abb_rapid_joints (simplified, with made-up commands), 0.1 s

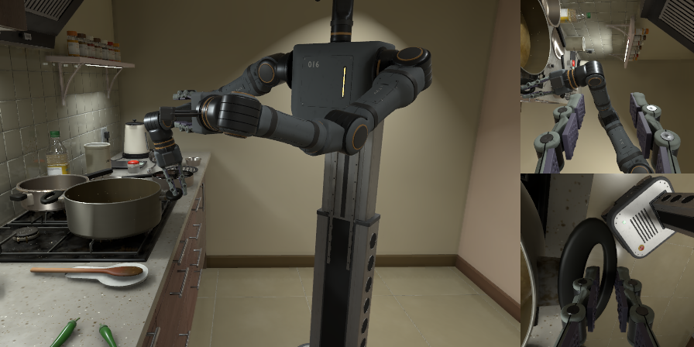R joints -12 66 107 76 -94 -36, 347 -390 146, -19 17 -97, -76 59 26, 15. L joints 55 -12 50 82 -100 15, 574 -116 430, -30 -95 -5, -1 -5 100, 46. Torso joints 915. Camera 1138 512 501, -78 -57 -24, -60 80 2
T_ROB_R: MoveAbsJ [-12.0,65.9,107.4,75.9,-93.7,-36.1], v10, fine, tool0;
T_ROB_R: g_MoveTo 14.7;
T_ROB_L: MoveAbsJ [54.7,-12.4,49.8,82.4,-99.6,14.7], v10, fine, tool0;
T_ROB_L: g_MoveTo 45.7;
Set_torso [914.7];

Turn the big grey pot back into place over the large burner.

T_ROB_R: MoveAbsJ [-10.3,64.2,105.5,76.3,-96.3,-39.2], v80, fine, tool0;
T_ROB_R: g_MoveTo 0.2;
T_ROB_L: MoveAbsJ [54.9,-12.4,49.4,82.4,-99.6,14.5], v20, fine, tool0;
